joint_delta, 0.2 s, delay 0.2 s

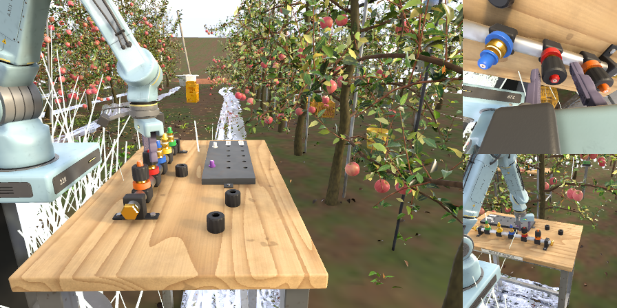R joints 30 27 18 127 -25 33 -37, 441 -105 944, 0 0 -100, 49 -87 0, 43. Torso joints 546. Camera 638 -800 1155, 1 95 -30, 100 -1 0

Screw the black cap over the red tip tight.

R631516633512370521057500
